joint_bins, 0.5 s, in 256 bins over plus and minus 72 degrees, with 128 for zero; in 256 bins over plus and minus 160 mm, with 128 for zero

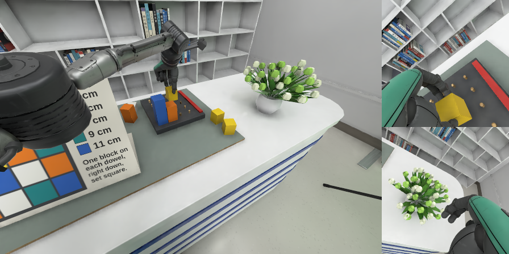R joints -7 128 49 52 121 -87 -16, 579 -468 402, -1 1 -100, 98 20 -1, 63, tips 15 8 125, 24 86 126, 6 85 125, -10 40 66, -21 39 59. L joints 119 1 -96 35 67 -77 65, 786 82 126, 0 1 -100, -88 -48 0, 35, tips 14 -21 124, 24 -70 125, 7 -71 125, -10 -43 56, -22 -42 51. Torso joints 94. Base. Head 0 22. Camera 245 0 387, 75 0 -66, 0 -100 0

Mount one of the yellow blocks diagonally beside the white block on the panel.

128 128 128 128 128 128 128 167 128 128 128 128 128 128 128 128 128 128 128 128 128 128 128 123 127 127 127 125 131 133 53 128 128 128 128 128 128 128 128 128 128 128 128 128 128 128 128 128 128 128 128 128
